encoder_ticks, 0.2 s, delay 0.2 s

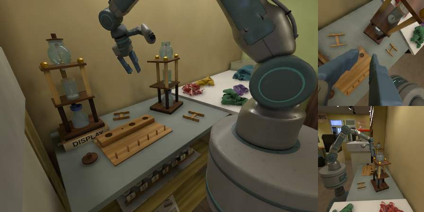R joints -40 28 89 -27 69 -98, 534 281 323, 22 -36 -90, -54 -82 20, 32. Torso joints 197. Base. Camera -227 411 453, 87 -27 -41, -32 -95 -6
1597,2366,3057,1742,2835,929,32,197,0,0,2048

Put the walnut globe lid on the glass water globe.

1491,2415,3097,1763,2762,972,32,197,0,0,2048
